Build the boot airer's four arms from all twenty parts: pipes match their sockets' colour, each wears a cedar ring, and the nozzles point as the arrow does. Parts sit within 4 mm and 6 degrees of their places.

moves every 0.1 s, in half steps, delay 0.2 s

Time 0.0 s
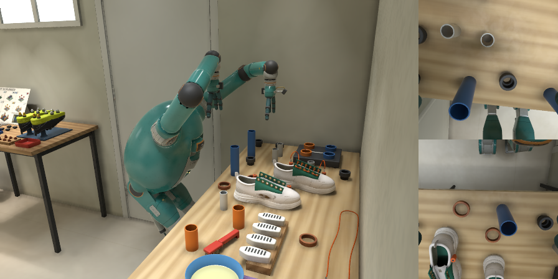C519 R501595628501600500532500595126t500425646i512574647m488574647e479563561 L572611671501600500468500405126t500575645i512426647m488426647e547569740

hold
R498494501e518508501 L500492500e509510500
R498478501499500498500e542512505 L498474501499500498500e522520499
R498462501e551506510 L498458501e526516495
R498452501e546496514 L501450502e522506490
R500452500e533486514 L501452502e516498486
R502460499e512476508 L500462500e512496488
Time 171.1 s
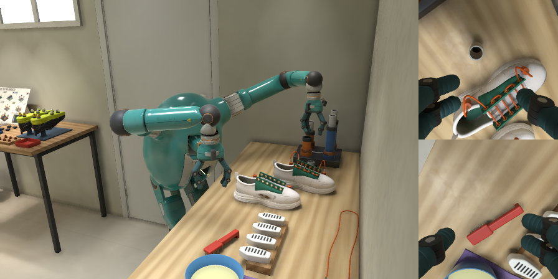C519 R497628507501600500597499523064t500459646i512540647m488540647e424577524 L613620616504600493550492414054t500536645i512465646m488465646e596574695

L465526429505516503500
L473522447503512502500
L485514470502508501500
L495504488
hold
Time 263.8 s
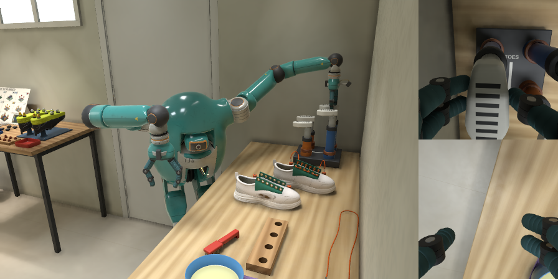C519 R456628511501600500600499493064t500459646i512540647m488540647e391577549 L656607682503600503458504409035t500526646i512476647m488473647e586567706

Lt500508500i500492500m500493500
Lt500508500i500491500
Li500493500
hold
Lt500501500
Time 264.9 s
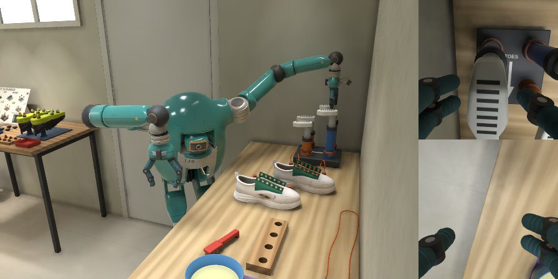C519 R456628511501600500600499493064t500459646i512540647m488540647e391577549 L656604682503600503458504409055t500537646i512465647m488465647e586566706

L457446445e495488493
L442470429e491494502
L435486426
L431498425
L428506428
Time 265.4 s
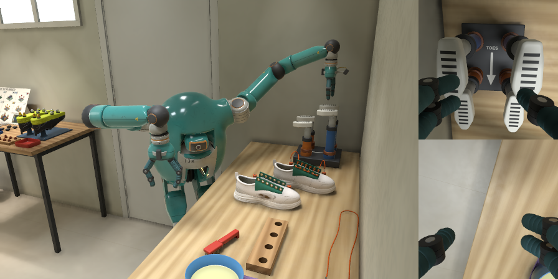C519 R456628511500600500600500493064t500459646i512540647m488540647e391578549 L645590669504600503458504409055t500537646i512465647m488465647e585562703

L425512434
L420516438
L417518442e492500506
L416518448e495500505
L413518451e495496503
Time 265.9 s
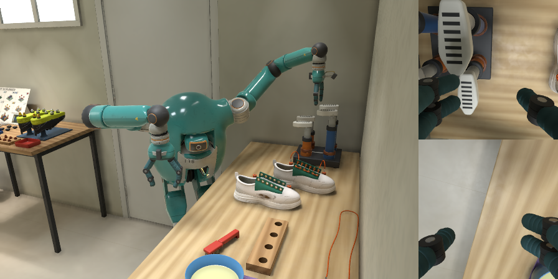C519 R456628511501600500600499493064t500459646i512540647m488540647e391578549 L624592650504600503458505409055t500537646i512465647m488465647e581560705

L409516457e493492503
L406516462e506504499
L405514468e515514497
L403514474e512508494
L402514480e515508489
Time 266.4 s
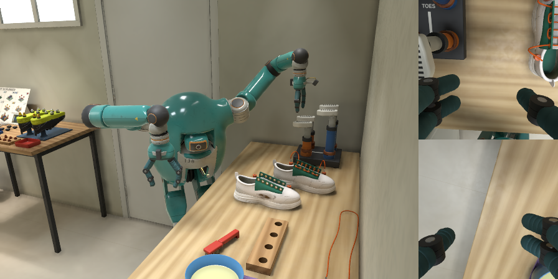C519 R456628511501600500600499493064t500459646i512540647m488540647e391577549 L599596638504600503458504409055t500537646i512465647m488465647e581560706

L401514483e525512481
L403514486e522504476
L410512490500498502500e514494475
L426510493
L446508494500500502500
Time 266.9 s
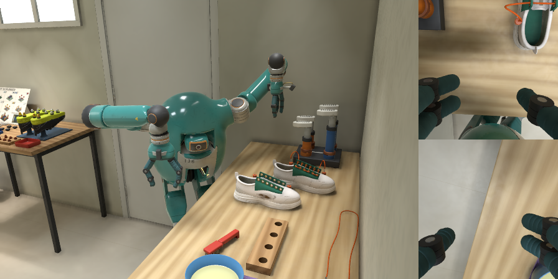C519 R456628511500600500600499493064t500459646i512540647m488540647e391578549 L572600633504600503458504409055t500537646i512465647m488465647e585561702

L472504496
hold
hold
hold
hold
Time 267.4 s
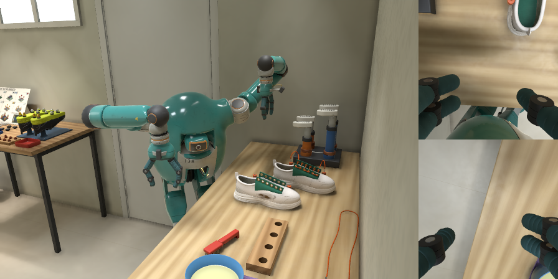C519 R456628511501600500600499493064t500459646i512540647m488540647e391578549 L562601632504600503458504409055t500537646i512465647m488465647e587560698

hold
L500498498
hold
hold
hold
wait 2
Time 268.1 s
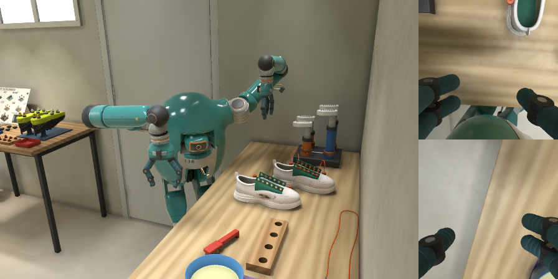C519 R456628511501600500600499493064t500459646i512540647m488540647e391578549 L562601632504600503458504409055t500537646i512465647m488465647e587560697

hold
hold
hold
hold
hold
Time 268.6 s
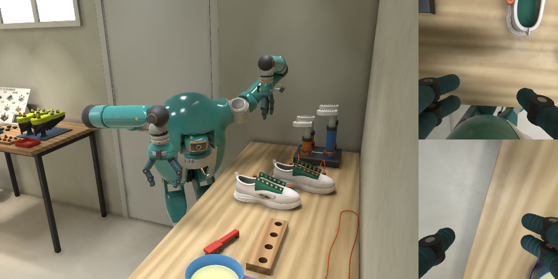C519 R456628511501600500600499493064t500459646i512540647m488540647e391578549 L562601632504600503458504409055t500537646i512465647m488465647e587560697

done
